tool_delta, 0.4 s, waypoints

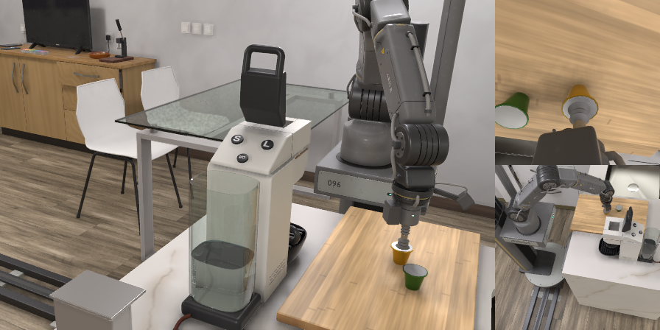R 300 442 801, 0 100 0, -7 0 100, 40. Camera 489, 1 34 94, 100 -4 0

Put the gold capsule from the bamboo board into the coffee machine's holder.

R501500500500500500460
